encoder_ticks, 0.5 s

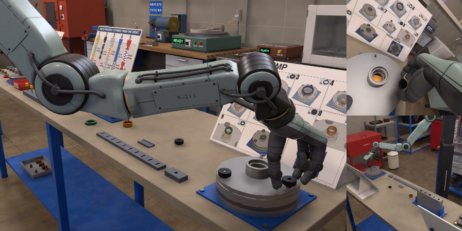R joints -1 34 66 21 -68 -35, 771 99 81, 0 0 -100, 83 56 0, 46, tips 19 23 149, 31 88 150, 8 88 150, -14 49 78. Torso joints 693. Base. Camera 622 -575 430, -14 94 -31, 99 15 0
2033,2431,2800,2281,1269,1648,46,19,23,149,31,88,150,8,88,150,-14,49,78,693,0,0,2048

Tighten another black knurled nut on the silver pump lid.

2065,2547,2588,2433,1188,1269,45,19,24,149,31,88,150,8,88,150,-14,49,80,693,0,0,2048
